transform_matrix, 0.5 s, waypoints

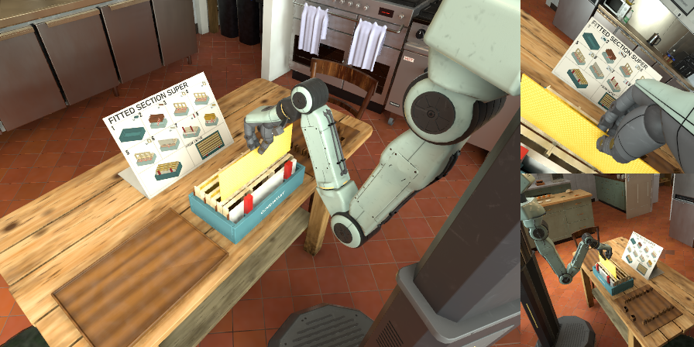R 467 188 239, 6 3 -100, 85 51 6, 0, tips 19 46 148, 30 64 150, 8 63 150, -13 50 71. Base. Camera -260 447 871, 68 -25 -69, -32 -95 2
matrix: -0.515 0.855 0.059 0.467 0.857 0.515 0.025 0.188 -0.009 0.064 -0.998 0.239; gripper: 0.000; thumb: 0.019 0.046 0.148; index: 0.030 0.064 0.150; middle: 0.008 0.063 0.150; ring: -0.013 0.050 0.071
base: 0.000 0.000 0.000

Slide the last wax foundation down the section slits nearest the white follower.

matrix: -0.543 0.838 0.056 0.467 0.840 0.541 0.044 0.187 0.007 0.071 -0.997 0.230; thumb: 0.020 0.051 0.147; index: 0.030 0.062 0.149; middle: 0.008 0.061 0.148
